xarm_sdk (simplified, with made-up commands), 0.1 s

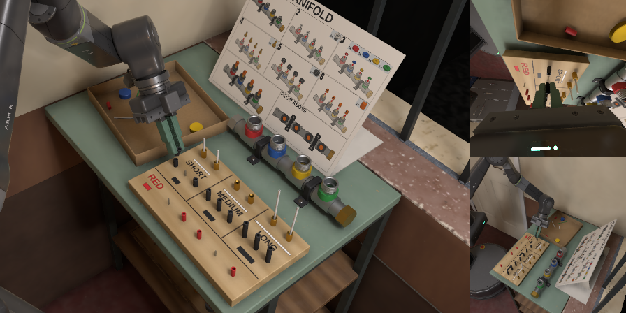R 577 -16 85, -21 -49 -84, 96 -25 -10, 9. Base. Camera -67 -443 855, 63 29 -72, 47 -88 7
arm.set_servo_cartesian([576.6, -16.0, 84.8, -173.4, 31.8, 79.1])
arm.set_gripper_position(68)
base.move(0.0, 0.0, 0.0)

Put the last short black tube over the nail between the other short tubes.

arm.set_servo_cartesian([571.0, -29.6, 77.8, -175.5, 40.9, 74.4])
arm.set_gripper_position(0)
base.move(0.0, -0.1, 0.0)
